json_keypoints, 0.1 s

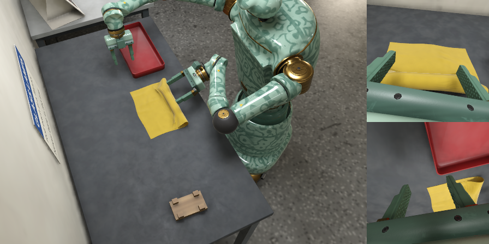R 660 -235 105, -1 26 -97, -100 1 1, 65. L 520 6 88, 93 0 -37, -5 -99 -12, 110. Base. Camera 833 832 1149, -22 -52 -82, -92 39 0
{"right": {"points": [661.0, -265.9, 221.1, 702.4, -235.5, 104.7, 617.9, -234.9, 105.4]}, "left": {"points": [408.7, 6.5, 132.8, 516.8, -58.2, 80.2, 523.5, 70.6, 96.4]}, "base": [0.0, 0.0, 0.000]}

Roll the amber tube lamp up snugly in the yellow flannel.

{"right": {"points": [661.0, -265.8, 220.9, 702.4, -235.4, 104.5, 617.9, -234.8, 105.2]}, "left": {"points": [396.6, -4.4, 92.5, 512.9, -70.0, 64.4, 513.8, 60.0, 65.6]}, "base": [0.0, 0.1, 0.000]}
